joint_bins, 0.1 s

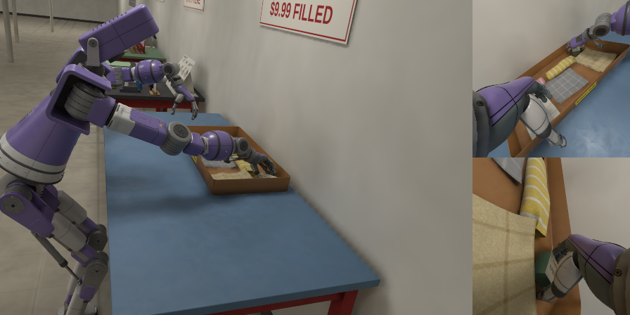R joints 94 6 -61 31 35 -29 -25, 791 -105 24, 49 -38 -79, 68 73 7, 71, tips 15 4 124, 20 90 126, 4 89 125, -12 90 122. L joints 83 71 -42 107 87 -75 18, 492 289 182, -19 -16 -97, -94 30 14, 83, tips 15 2 125, 21 -96 125, 4 -96 126, -12 -96 122. Torso joints 397. Base. Camera 114 -1424 694, 34 86 -37, 94 -32 12

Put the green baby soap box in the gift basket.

128 131 128 135 126 123 131 189 128 128 128 128 128 128 128 128 128 128 128 128 128 128 128 128 128 128 128 220 128 128 128 128 128 128 128 128 128 128 128 128 128 128 128 128
